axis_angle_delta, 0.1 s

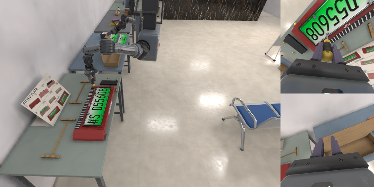R 515 -342 406, 84 -10 -53, -11 -99 0, 26. L 465 361 246, 0 0 -100, 65 76 0, 31. Base. Camera -137 1442 1100, 11 -75 -66, -99 -16 1

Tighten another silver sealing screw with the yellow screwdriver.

right position: 0.0 0.0 0.0; rotation: -0.45 -0.73 0.51 0.2
left position: 0.0 0.1 -0.3; rotation: 0.00 0.00 -1.00 28.8; gripper: 2.2
base: 0.0 0.0 0.0
